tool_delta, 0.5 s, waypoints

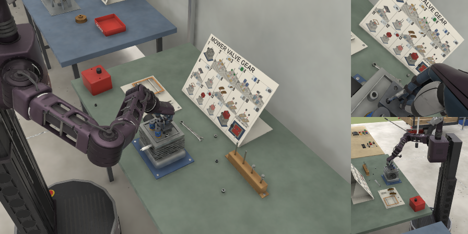R -33 913 903, 2 100 0, 86 -2 50, 0, tips 13 33 105, 20 46 105, 6 46 105, -8 35 47, -18 35 43. Base. Camera 1080, 1 70 71, 100 -1 0

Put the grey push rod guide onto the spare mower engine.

R500500504t501510496i499495498m499494497r500501500l500500500 B500500500
